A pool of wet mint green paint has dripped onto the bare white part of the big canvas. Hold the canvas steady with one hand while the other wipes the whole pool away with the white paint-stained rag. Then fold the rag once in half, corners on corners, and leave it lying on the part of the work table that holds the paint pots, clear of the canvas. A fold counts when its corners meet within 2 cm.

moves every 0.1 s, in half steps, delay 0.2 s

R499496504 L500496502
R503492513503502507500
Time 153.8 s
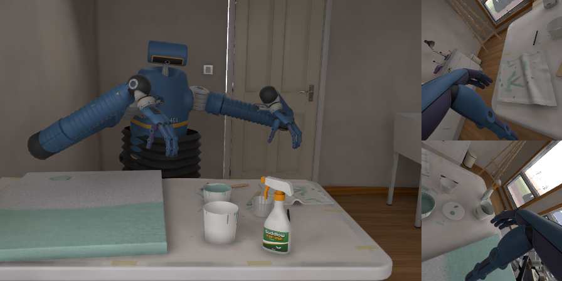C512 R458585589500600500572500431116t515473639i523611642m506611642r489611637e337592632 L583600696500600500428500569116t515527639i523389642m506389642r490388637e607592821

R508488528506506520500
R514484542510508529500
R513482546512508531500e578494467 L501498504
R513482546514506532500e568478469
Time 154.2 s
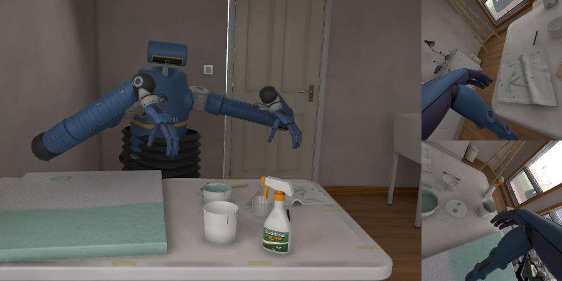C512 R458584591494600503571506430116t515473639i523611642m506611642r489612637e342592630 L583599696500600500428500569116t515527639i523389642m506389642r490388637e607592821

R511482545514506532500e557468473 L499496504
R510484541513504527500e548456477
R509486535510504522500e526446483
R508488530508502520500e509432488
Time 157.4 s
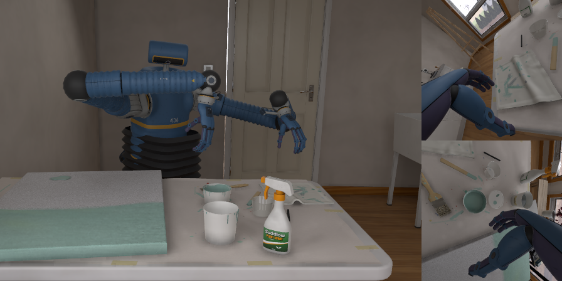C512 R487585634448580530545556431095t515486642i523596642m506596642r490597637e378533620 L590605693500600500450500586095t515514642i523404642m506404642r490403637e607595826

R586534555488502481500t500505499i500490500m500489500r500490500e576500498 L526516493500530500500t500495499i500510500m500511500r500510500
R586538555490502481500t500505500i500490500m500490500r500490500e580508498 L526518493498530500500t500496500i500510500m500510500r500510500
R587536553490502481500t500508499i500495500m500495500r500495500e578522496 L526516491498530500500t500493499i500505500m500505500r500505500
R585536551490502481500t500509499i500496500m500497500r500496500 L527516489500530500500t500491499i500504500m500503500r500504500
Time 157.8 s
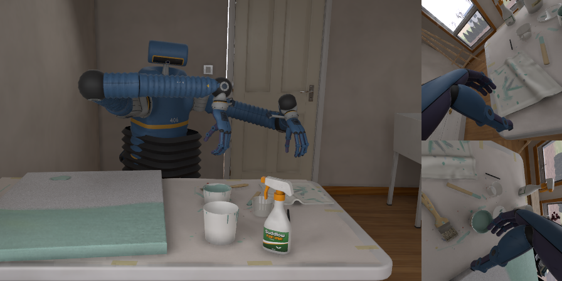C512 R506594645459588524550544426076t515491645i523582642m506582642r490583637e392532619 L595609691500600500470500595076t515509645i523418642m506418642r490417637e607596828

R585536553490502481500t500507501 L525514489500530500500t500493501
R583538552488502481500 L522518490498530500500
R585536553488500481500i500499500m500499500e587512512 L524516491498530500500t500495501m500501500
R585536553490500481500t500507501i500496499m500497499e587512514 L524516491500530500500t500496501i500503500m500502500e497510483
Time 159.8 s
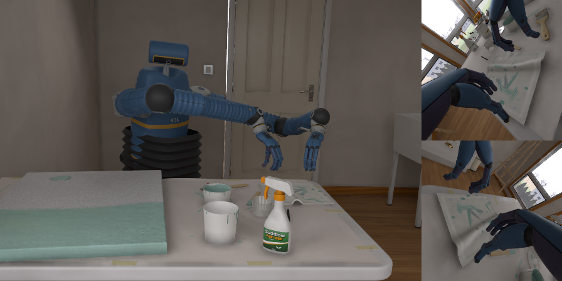C512 R567622678500600500560500420055t515506644i523577642m506577642r490578637e451543630 L613622683500600500540500592056t515494644i523423642m506423642r490422637e605600819

hold
L498498500
hold
R498506500 L498506500
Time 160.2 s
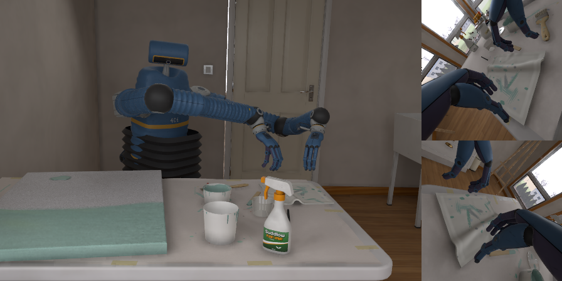C512 R567622677500600500560500420055t515506644i523577642m506577642r490578637e450543630 L613622683500600500540500592056t515494644i523423642m506423642r490422637e605600819

R496534499 L496532499
R495562497e509542498 L496560497
R495574495500498500500e509548498 L499570496500498500500
R497566495e505542497 L498564498
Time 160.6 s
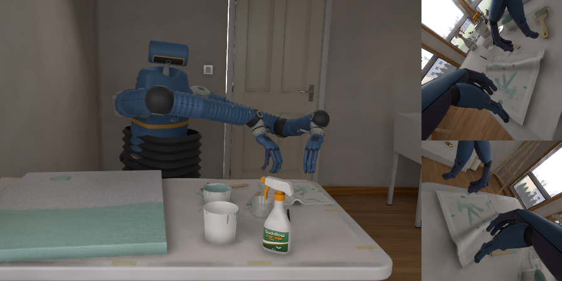C512 R567626677500600500559500420055t515506644i523577642m506577642r490578637e451545630 L613627683500600500540500592056t515494644i523423642m506423642r490422637e604602819

R496550499e506532499 L496548499
R496536499e508526502 L496536501
R496530499e508526502 L498528500
R498522500e506522501 L498520500
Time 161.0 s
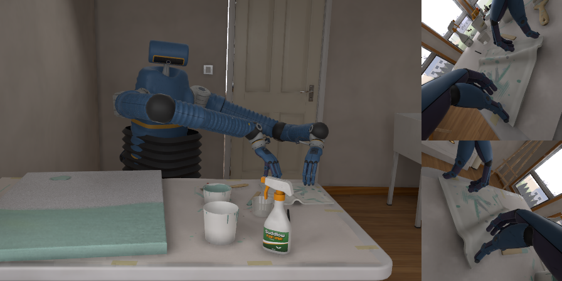C512 R567640676500600500560500420056t515506644i523577642m506577642r490578637e452553629 L613640682500600500539500592056t515494644i523423642m506423642r490422637e602608821

R498512500e504514501 L496512499
hold
hold
R498506502500500500500 L500506502t500499500
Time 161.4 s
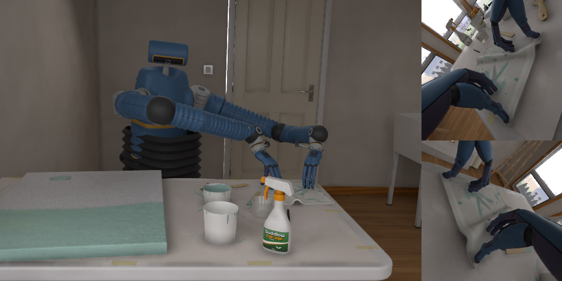C512 R567643676500600500560500420056t515506644i523577642m506577642r490578637e452555629 L613643682500600500539500592057t515495643i523423642m506423642r490422637e602609821

R498504502 L500504502
hold
hold
Rt500503500i500497500m500497500r500496500 L498504502t500496500i500503500m500503500r500503500
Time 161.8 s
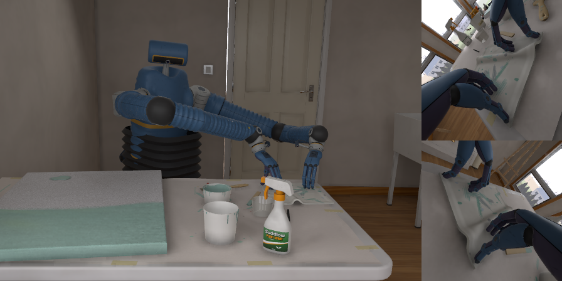C512 R567643676500600500560500420056t515506644i523576642m506577642r490578637e452555629 L613643682500600500539500592057t515495643i523423642m506423642r490422637e602609820

Rt500505500i500495500m500495500r500495500 Lt500495500i500505500m500505500r500505500
Rr500495500 Lr500505500
Rt500505500i500495500m500496500r500495500 Lt500495500i500505500m500505500r500505500
Rt501505500i500495500m500496500r500495500 Lt500495500i500505500m500505500r500505500
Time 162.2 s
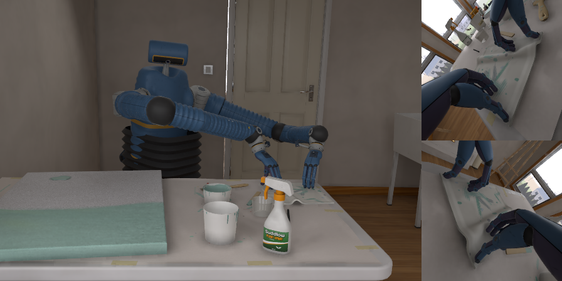C512 R567643676500600500560500420051t514507644i523573642m506573642r490574637e452555629 L613643682500600500539500592051t515493644i523427642m506427642r490426637e602609821

Rt501500500m500496500r500495500 Lt500495500i500505500m500505500r500505500
Ri500495500m500496500r500495500 Lt500501500i500505500m500505500r500505500
Ri500495500m500496500r500495500 Lt500501500i500505500m500505500r500505500
Rm500496500r500495500 Li500505500m500505500r500505500
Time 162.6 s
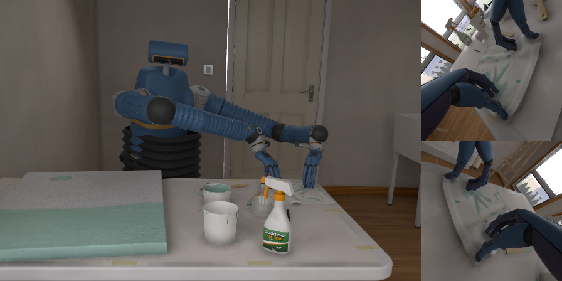C512 R567643677500600500560500420044t514510644i523569642m506569642r490568637e452555629 L613643682500600500539500592043t515490644i523432642m506432642r490431637e602609821

Ri500495500m500496500r500495500 Li500505500m500505500r500505500
Ri500495500m500496500r500495500 Li500505500m500505500r500505500
Ri500495500m500496500r500495500 Li500505500m500505500r500505500
Ri500495500m500496500r500495500 Li500505500m500505500r500505500
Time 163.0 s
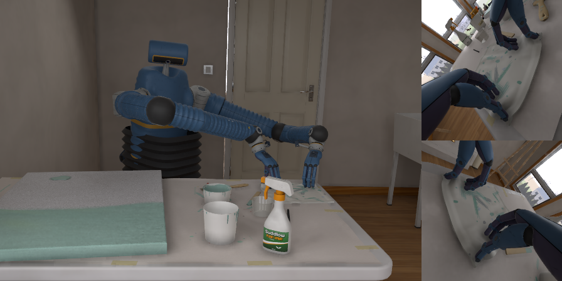C512 R567643676500600500560500420040t515508644i523563642m506563642r490561637e452555629 L613643682500600500539500592038t515491644i523438642m506438642r490439637e602609820

Ri500495500m500496500r500495500 Li500506500m500505500r500505500
Ri500495500m500496500r500495500 Li500506500m500505500r500505500
Ri500494500m500496500r500495500 Li500506500m500505500r500505500
Ri499494499m500496500r500495500 Li499506500m500505500r500505500
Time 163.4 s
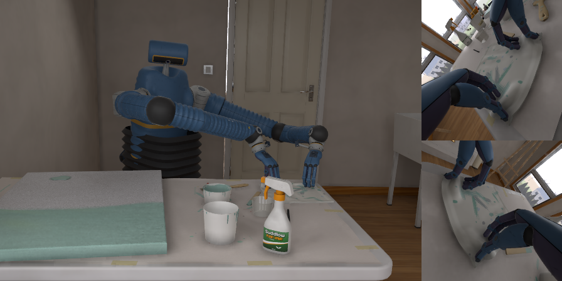C512 R567643676500600500560500420035t515508644i524558642m506559642r490555638e452555629 L613643682500600500539500592032t515491644i524444643m506444642r490445637e602609820

Ri499493499m500496500r500495500 Li499507499m500505500r500505500
Ri499494499m500496500r500495500 Li499507499m500505500r500505500
Ri500495500m500496500r500495500 Li500507499m500505500r500505500
Ri500495500m500496500r500495500 Li500506500m500505500r500505500
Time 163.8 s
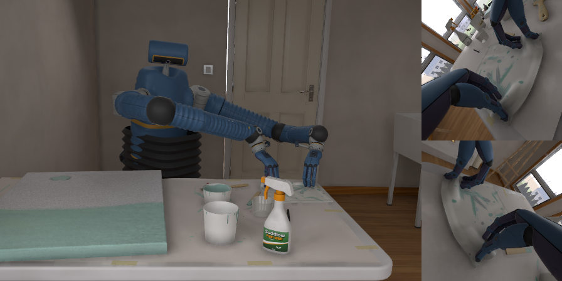C512 R567643676500600500560500420029t515508644i523551642m506554642r490548638e452555629 L613643682500600500539500592026t514491644i523450643m506450642r490451638e602609820

Ri500495500m500496500r500496500 Li500506500m500505500r500505500
Ri500495500m500495500 Lt500498500i499502499m500501499
Ri500494500m500495500 Lt501491501i498504497m500502498
Rm500495500 Lt501485502i498507496m500503498
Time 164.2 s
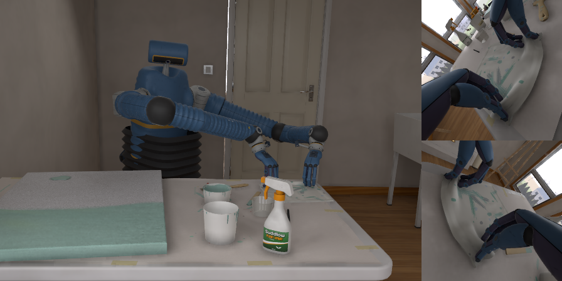C512 R567643676500600500560500420024t515508644i523546643m506549642r490542638e452555629 L613642682500600500539500592020t514491644i524457643m506456643r490458638e602609820

Rm500495500 Lt501481501i498508496m500504498
Rt501504501i499498499m500500499 Lm500503499
Rt501511502i498495498m500499499 Lt501484501i498505499m500504500
Rt501517502i497493496m500498498 Lt501485501m500504500
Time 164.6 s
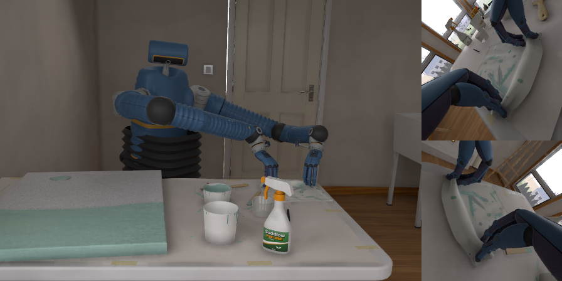C512 R567643676500600500560500420018t514508644i523541643m506543642r490542638e452555629 L613642682500600500539500592008t515484644i522462640m506459640r490459638e602609821

Rt501518502i497493496 Lt501485501i498506498
Rt501517501m500497499 Lt501485501
Rt501515501m500497499
Rt501515501
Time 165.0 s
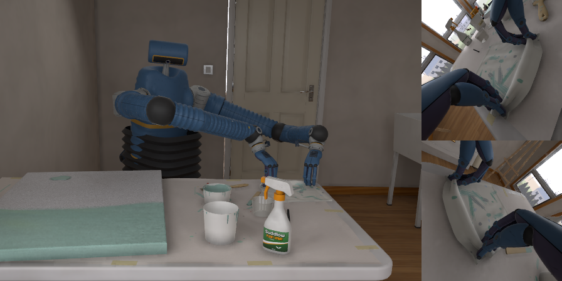C512 R567643677500600501560501420010t514514645i521536640m506541640r490542638e452555629 L613642682500600500539500592005t514482645i522462641m506461641r490459638e602609821

Rm500498500
Rt502515501
R497502495 L498502498
R497484487m500498500 L500484490
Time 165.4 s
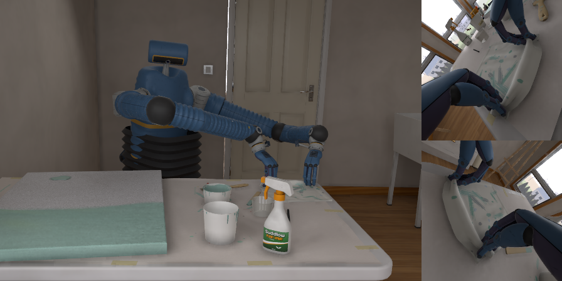C512 R567643677500600501560501420007t514516645i521537640m506539640r490542638e452555629 L613642682500600500539500592005t514482645i522462641m506461641r490459638e602609820

R496462479t501515501 L502464480
R497444475i499494497e485472495 L503446476t501486500
R497438477e486466497 L503438478
R496440479m499497498 L502440480
